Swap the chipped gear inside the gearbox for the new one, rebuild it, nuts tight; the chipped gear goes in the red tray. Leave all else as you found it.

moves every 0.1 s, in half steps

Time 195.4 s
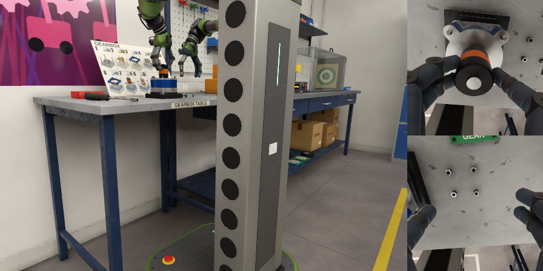C512 R484490580500600500568500573092t500445646i512554646m488554647e541431519 L455484551500600500568500573033t500526645i512476646m488475646e461430454

L500482497
L500468497
L501454498t500477491i500518494m500519494
L491448485500498500500t500474489i500520493m500521493
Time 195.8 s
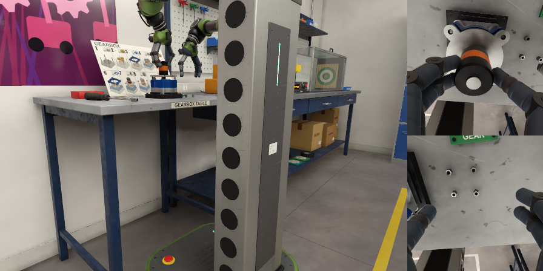C512 R484490580500600500568500573092t500445646i512554646m488554647e541431519 L455479551500600500568500573033t500525645i512476646m488475646e461430453

L477442462500496500500t500471487i500523491m500524491
L456454433500492500500
L439470409500490500500t500472488
L427486395500488500500
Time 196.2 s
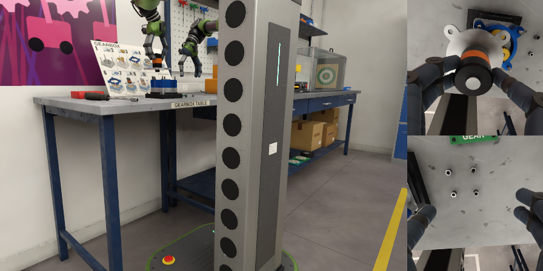C512 R484490580500600500568500573092t500445646i512554646m488554647e541431519 L448473541501600500565500576033t500525644i512476646m488475646e462430447

L422494389499486502500
R496490492 L421496386499486502500
R485476483 L421496386499486502500
R467470464 L421496386499486502500
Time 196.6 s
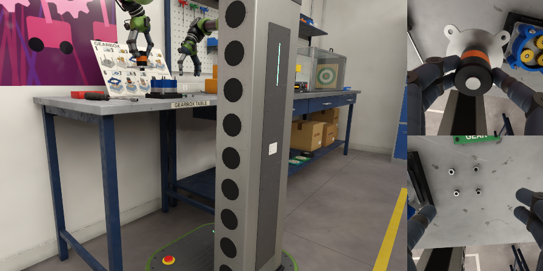C512 R483488579500600500568500573092t500445646i512554646m488554647e541431519 L435472523500600500559500581033t500525644i512476646m488475646e466431435

R444476441 L423496387499486502500
R424486421 L421498386499486502500
R414494408 L421498386499488502500
R410498405 L423502387499488502500
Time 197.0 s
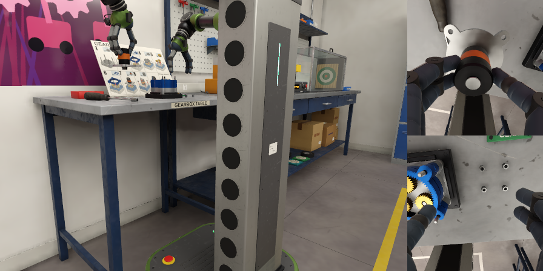C512 R471486567501600500568499573092t500445646i512554646m488554647e542431517 L422472505500600501553499585032t500525644i512476646m488475646e473430430

R410498405 L425510388499488502500
R416498412 L435524407499488502500
R429498425 L454540432
R450500446 L474544462
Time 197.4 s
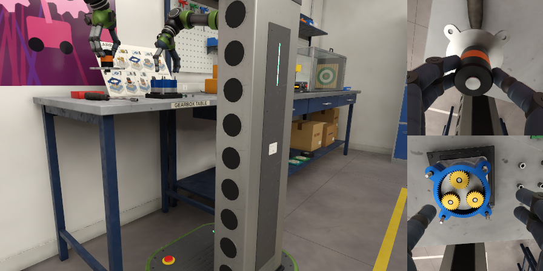C512 R457485553501600500568499573092t500445646i512554646m488554647e541431518 L412477490500600501548499588032t500525644i512476646m488475646e477430430

R473500469
R490500487 L498512493
L501500498
hold
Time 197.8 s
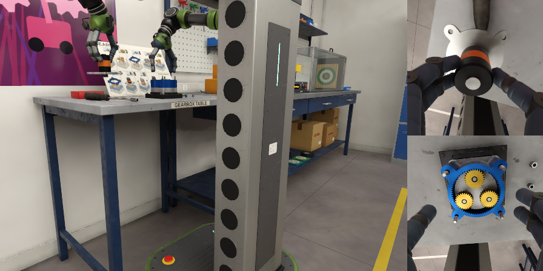C512 R455486550501600500568500573092t500445646i512554646m488554647e540431518 L411480489500600500548500588032t500525644i512476646m488475646e478430431

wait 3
R503498500
R504498501 L502496501
hold
hold
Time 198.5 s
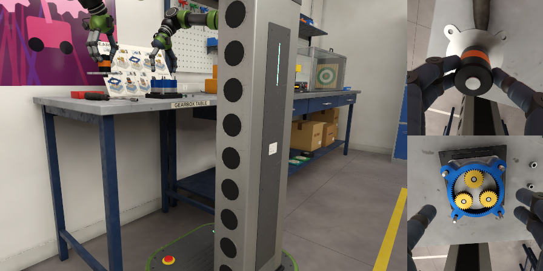C512 R455486551500600500568500573092t500445646i512554646m488554647e540431518 L411480489500600500548500588032t500525644i512476646m488475646e477430431

L503496500
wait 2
R501516498
R501534498500498503500
R501548498
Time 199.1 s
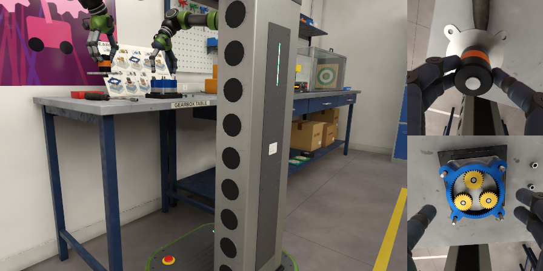C512 R455488551500600500568500573092t500445646i512554646m488554647e540431518 L411480489500600500548500588032t500525644i512476646m488475646e477430431

R501552498
R501550498500500500500
R501548498
R501540498
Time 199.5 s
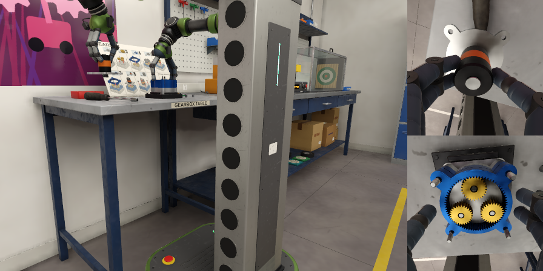C512 R455496551500600500568500573092t500445646i512554646m488554647e540431518 L411480489500600500548500588032t500525644i512476646m488475646e477430431

R503534500
R503520500
R503510500
hold
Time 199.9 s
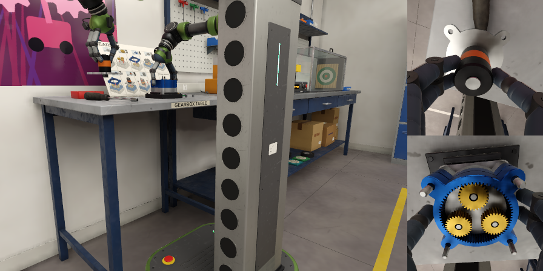C512 R455501551500600500568500573092t500445646i512554646m488554647e539431518 L411480489500600500548500588032t500525644i512476646m488475646e477430431

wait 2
Rt500504500i500495500m500496500
Lt500473489
Ri500495500m500495500
Rt500504500i500495500m500495500
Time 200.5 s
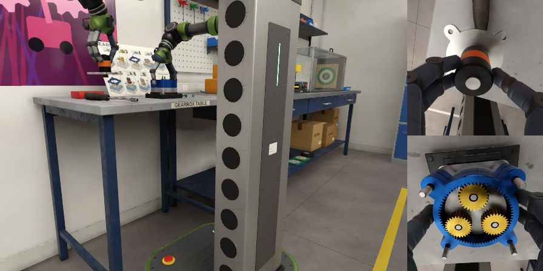C512 R455501551500600500568500573083t500449646i512549646m488549647e539431518 L411480489500600500548500588033t500525644i512476646m488475646e477430431

Ri500495500m500495500
Rt500504500i500499500m500501500
Rt500507500i500494500m500495500
Rt500516499i500487500m500488500
Rt500523498i500481499m500481499
hold
R501492498t500524497i500479498m500480498
R501482498
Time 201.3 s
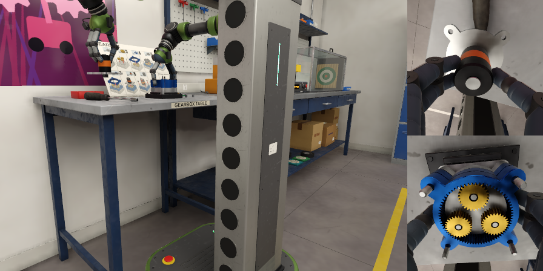C512 R455500551500600500568500573078t500452645i512547646m488547647e539431518 L411480489500600500548500588033t500525644i512476646m488475646e477430431

R501464498
R503446500
R503426500
R504414501
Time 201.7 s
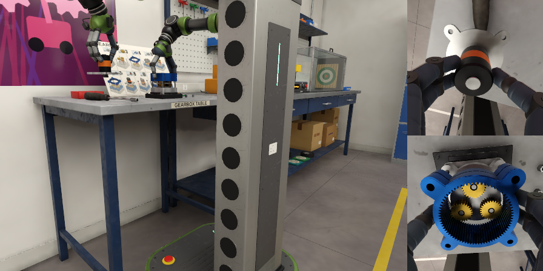C512 R455492551500600500568500573078t500452645i512547646m488547647e540431518 L411480489500600500548500588033t500525644i512476646m488475646e477430431

R524418501
R558436504
R595460508
R621480510
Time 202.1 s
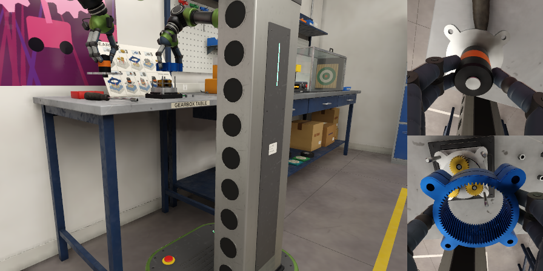C512 R464482552499600500568500573078t500452645i512547646m488547647e545431515 L411480489500600500548500588033t500525644i512476646m488475646e477430431

R634492510
R638498511
R635504511
R634510510
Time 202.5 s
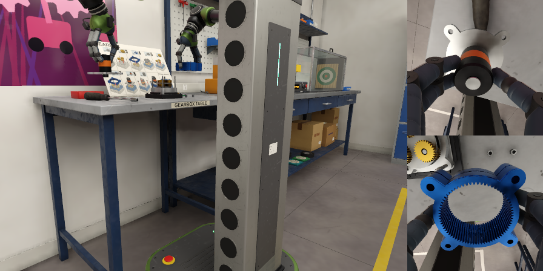C512 R486482554499600500568501573078t500452645i512547646m488547647e554429503 L411480489500600500548500588033t500525644i512476646m488475646e477430431

R615530508
R586556506
R552580502
R524596501
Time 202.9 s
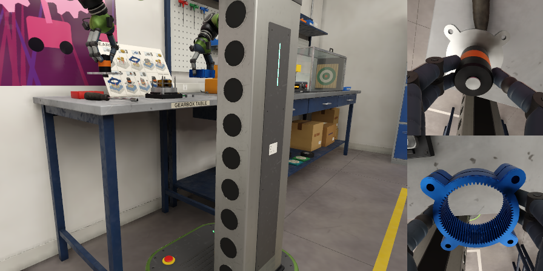C512 R499491555499600499568501573078t500452645i512547646m488547647e555427494 L411480489500600500548500588033t500525644i512476646m488475646e477430431

R510600500
R504598501
R503586500
R501564498
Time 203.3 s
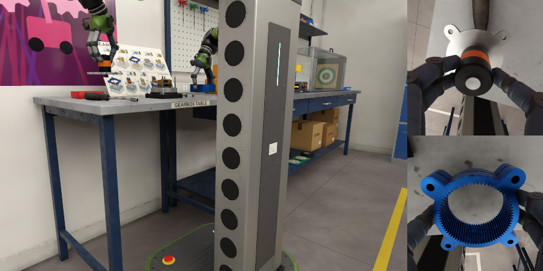C512 R500507555500600499568500573078t500452645i512547646m488547647e554428496 L411480489500600500548500588033t500525644i512476646m488475646e477430431

R501544498
R502532497
R502522497
hold
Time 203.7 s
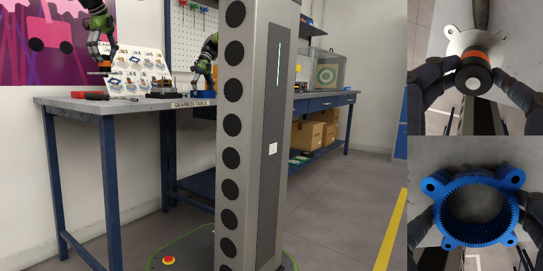C512 R500513555500600500568500573078t500452645i512547646m488547647e553428498 L411480489500600500548500588033t500525644i512476646m488475646e477430431

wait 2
R501502498t500518499i500485499m500485499
Rt500506500i500495500m500495500
Rt500499500i500501500m500501500
Rt500498500i500502500m500502500
Rt500497500i500503500m500503500
Rt500496500i500504500m500504500
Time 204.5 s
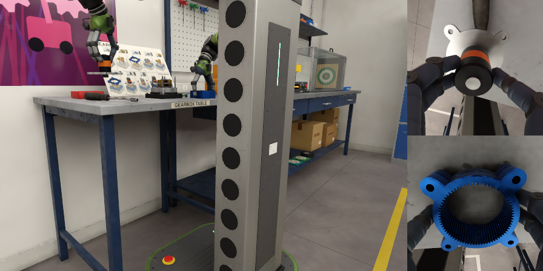C512 R500513555500600500568500573084t500449645i512550646m488550647e553428498 L411480489500600500548500588033t500525644i512476646m488475646e477430431

Rt500496500
Rm500502500 Lt500474490i500524490m500525490
R503496500t500499500
R503486500
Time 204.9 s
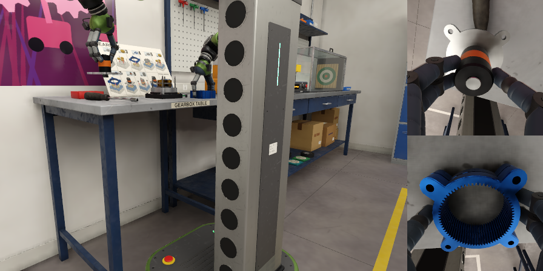C512 R500513555500600500568500573090t500446645i512553646m488553647e553428498 L411480489500600500548500588033t500525645i512476646m488475646e477430431

R503470500
R501446498
R501426498
R501410498
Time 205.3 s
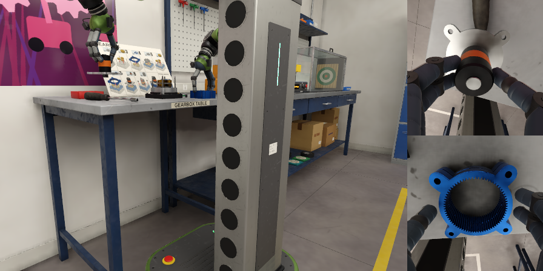C512 R500506555500600500568500573090t500446645i512553646m488553647e554428496 L411480489500600500548500588033t500525645i512476646m488475646e477430431

R500404500
R490406497
R471414495
R433440491
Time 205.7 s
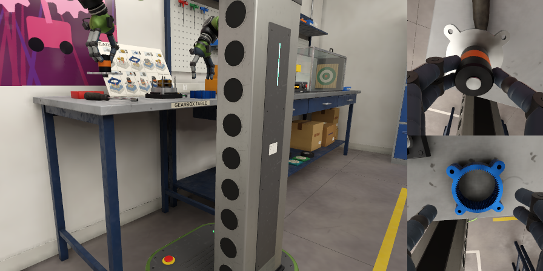C512 R498491555500600500568500573090t500446645i512553646m488553647e556427495 L411480489500600500548500588033t500525645i512476646m488475646e477430431

R397464489
R371486486
R360494485
R357498485
